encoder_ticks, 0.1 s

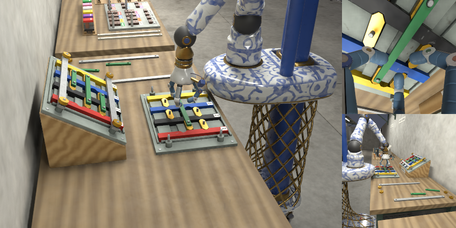R joints -79 35 -51 128 43 37 -4, 355 203 68, 2 -2 -100, 100 3 2, 36, tips 0 -27 132, 22 13 133, -23 13 133. Torso joints 584. Base. Camera 627 1478 784, -15 -85 -51, -98 18 0
1151,2441,1473,3499,2540,2465,1997,36,0,-27,132,22,13,133,-23,13,133,584,0,0,2048

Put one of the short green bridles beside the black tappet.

1143,2437,1464,3498,2531,2471,2006,36,0,-27,132,23,13,133,-23,14,132,583,0,0,2048
